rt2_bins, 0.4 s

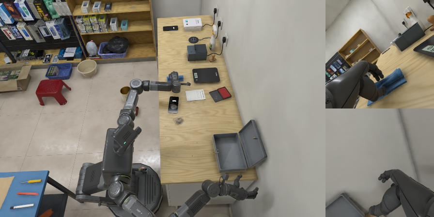R 755 -225 1111, 70 58 -42, 64 -77 1, 80, tips 15 0 124, 24 94 125, 6 95 125, -10 40 66, -21 39 60. L 428 725 928, -4 55 -83, 6 -83 -56, 22, tips 15 -28 124, 24 -66 125, 7 -66 125, -10 -40 66, -21 -40 59. Base. Camera 365 -552 2275, -3 58 -81, 100 -2 -5

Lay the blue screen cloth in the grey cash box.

0 128 128 128 128 128 128 44 128 128 128 128 128 128 128 128 128 128 128 128 128 128 128 129 119 151 79 124 128 166 128 132 128 128 125 128 128 125 128 128 128 128 128 128 128 128 128 128
